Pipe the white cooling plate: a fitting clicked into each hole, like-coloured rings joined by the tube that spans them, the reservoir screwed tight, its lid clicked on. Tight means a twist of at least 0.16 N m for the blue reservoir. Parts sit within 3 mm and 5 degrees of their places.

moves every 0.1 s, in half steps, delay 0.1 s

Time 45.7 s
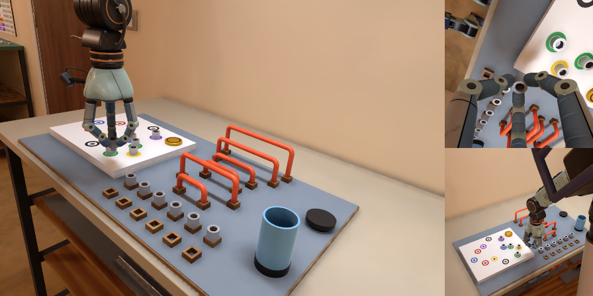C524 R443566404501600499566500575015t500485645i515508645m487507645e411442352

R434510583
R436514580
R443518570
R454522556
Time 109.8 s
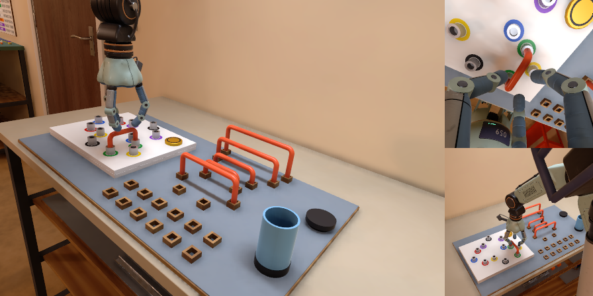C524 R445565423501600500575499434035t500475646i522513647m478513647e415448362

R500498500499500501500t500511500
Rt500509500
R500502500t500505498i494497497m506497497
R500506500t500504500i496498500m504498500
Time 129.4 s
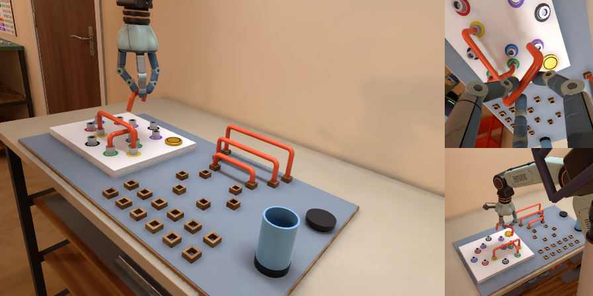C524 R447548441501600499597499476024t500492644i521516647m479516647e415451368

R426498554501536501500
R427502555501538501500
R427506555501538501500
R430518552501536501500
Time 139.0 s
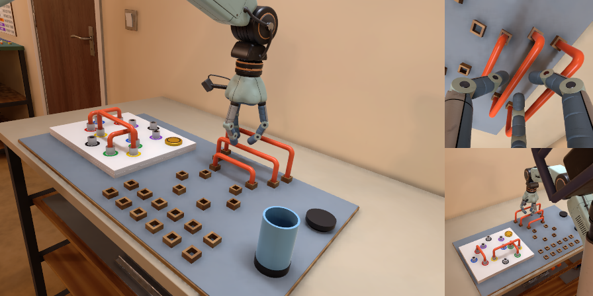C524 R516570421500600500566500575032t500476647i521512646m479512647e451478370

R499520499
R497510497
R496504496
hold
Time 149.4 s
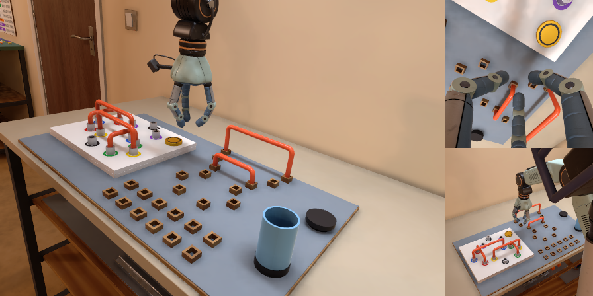C524 R489561421500600500567500575031t500476647i520512647m479512647e435460366

R587522453
R583526455
R567528462
R552528472
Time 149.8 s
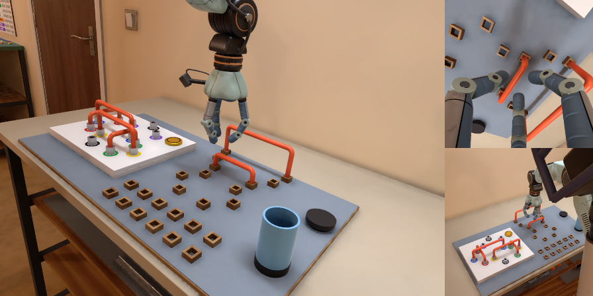C524 R508566411500600500567500575031t500476647i520512647m479512647e445467364

R531526482
R514522491
R504512499
hold
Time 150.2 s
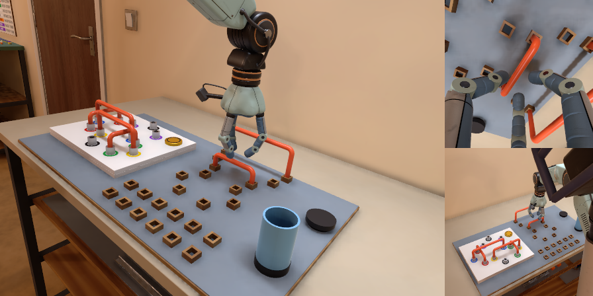C524 R513571408500600500567500575031t500476647i520512647m479512647e449470364

R499500501
hold
R500502500
R497514500
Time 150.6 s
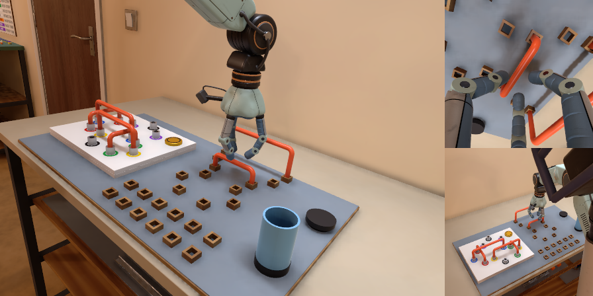C524 R513571408500600500567500575031t500476647i520512647m479512647e449470364

R494524500
R496524499
R499520499
R497512497
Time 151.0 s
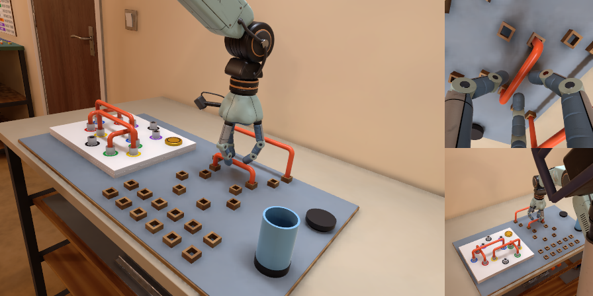C524 R513576408500600500567500575031t500476647i520512647m479512647e449472365

R496504496
R496500496
hold
hold
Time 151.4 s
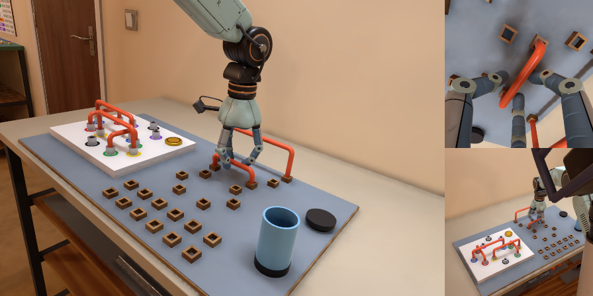C524 R512577407500600500567500575031t500476647i520512647m479512647e449471364

hold
Rt500504501
hold
hold
Rt500504501
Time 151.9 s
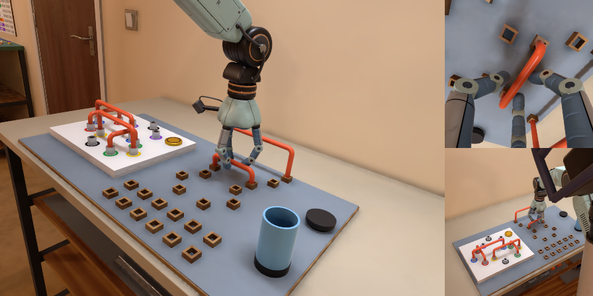C524 R512577407500600500567500575029t500479648i520512647m479512647e449471364

Rt500505501
Rt500505500
Rt500507498
Rt500506498
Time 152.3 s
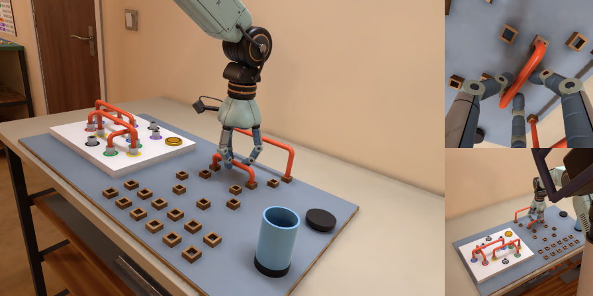C524 R512577407500600500567500575026t500484648i520512647m479512647e449471365

Rt500507498
Rt500508498
Rt500508497
Rt500509496
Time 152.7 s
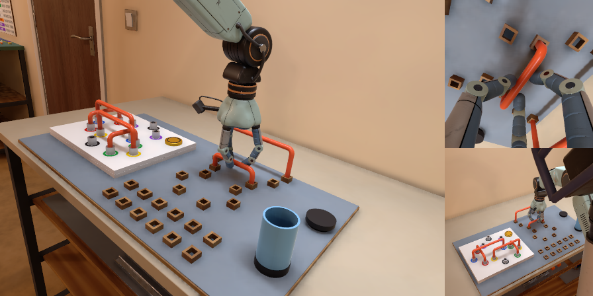C524 R512577407500600500567500575024t500489648i520513647m479513647e449471364

R500496500t500509495
R500482500
R499464501
R486446512
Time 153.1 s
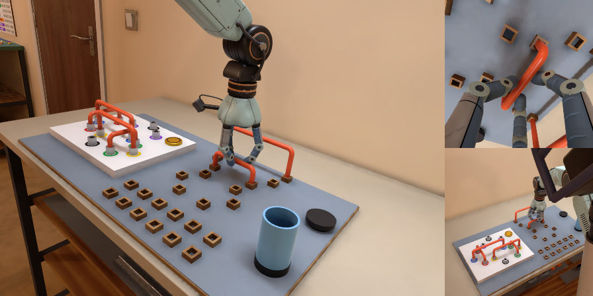C524 R512574407500600500567500575024t500491646i520515647m479515647e448469364

R469436523
R447446541
R430462555
R423476559
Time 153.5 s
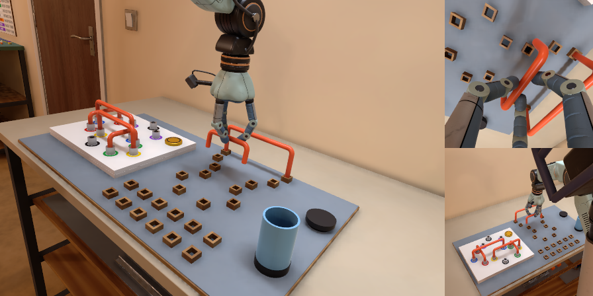C524 R503562414501600500567499575024t500492646i520515647m479515647e440463365

R422482561
R421484562
R419488564
R421494562
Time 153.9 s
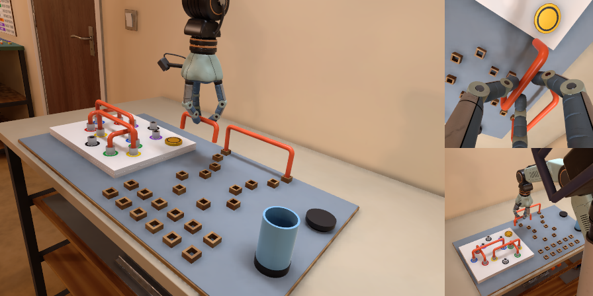C524 R486558428501600500567500575024t500492646i520515647m479515647e431460369

R422496561
R421498562
R421500562
R421506562
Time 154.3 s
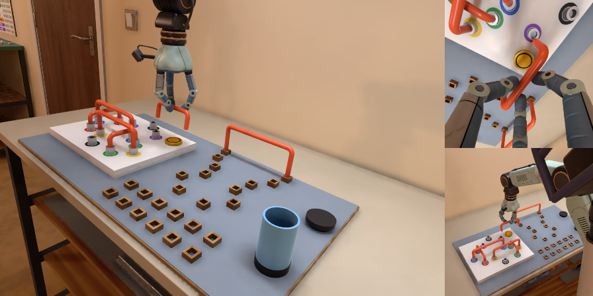C524 R468557441501600500567500575024t500492646i520515647m479515647e425460374

R423512559
R437518551
R451522539501500501500
R471524522
